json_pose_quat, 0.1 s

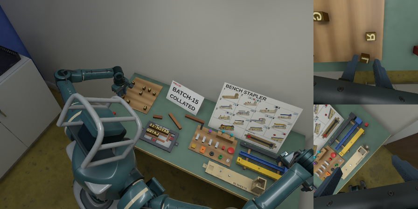R 530 -517 384, 29 -5 -96, -20 -98 -1, 110. L 385 447 53, 1 -1 -100, -99 -16 -1, 34. Base. Camera -37 -395 1203, 38 45 -81, 76 -65 1
{"right": {"position": [0.530, -0.517, 0.384], "rotation": [0.012, 0.984, -0.100, 0.147], "gripper": 0.110}, "left": {"position": [0.385, 0.447, 0.053], "rotation": [0.001, 0.762, -0.647, 0.006], "gripper": 0.034}, "base": [0.000, 0.000, 0.000]}

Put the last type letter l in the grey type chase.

{"right": {"position": [0.531, -0.517, 0.384]}, "left": {"position": [0.386, 0.449, 0.048], "rotation": [0.000, 0.765, -0.644, 0.006]}}
